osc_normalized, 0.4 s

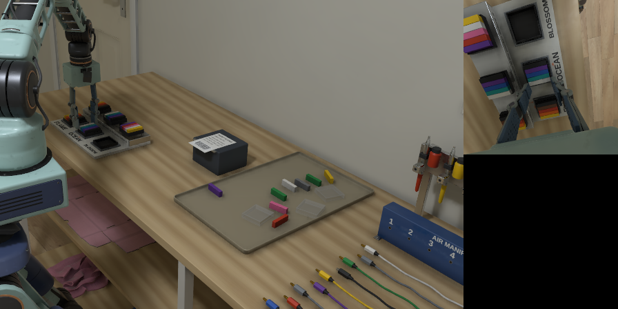R 385 519 809, 0 0 -100, -100 -8 0, 49. Base. Camera -224 -1047 1533, 54 71 -45, 81 -58 6

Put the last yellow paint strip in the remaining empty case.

[0.000, 0.000, 0.000, 0.000, 0.000, 0.000, 0.07, 0.000, 0.000, 0.000]
